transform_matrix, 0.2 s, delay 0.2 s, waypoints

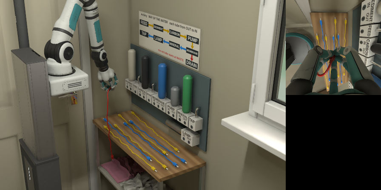R 425 180 1087, 35 17 -92, 52 -86 4, 9, tips 0 -11 141, 13 -5 144, 6 10 142, -7 14 144, -13 -6 143. Base. Camera -578 -1834 1956, 48 79 -38, 85 -52 -1
matrix: 0.782 0.517 0.350 0.425 0.489 -0.855 0.171 0.180 0.388 0.037 -0.921 1.087; gripper: 0.009; thumb: 0.000 -0.011 0.141; index: 0.013 -0.005 0.144; middle: 0.006 0.010 0.142; ring: -0.007 0.014 0.144; little: -0.013 -0.006 0.143
base: 0.000 0.000 0.000

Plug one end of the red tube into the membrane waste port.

matrix: 0.868 0.160 0.470 0.456 0.130 -0.987 0.096 0.078 0.479 -0.022 -0.878 1.057; gripper: 0.022; thumb: 0.000 0.009 0.127; index: -0.010 0.004 0.125; middle: -0.012 -0.020 0.109; ring: 0.002 -0.026 0.108; little: 0.012 0.024 0.112
base: 0.000 0.000 0.001
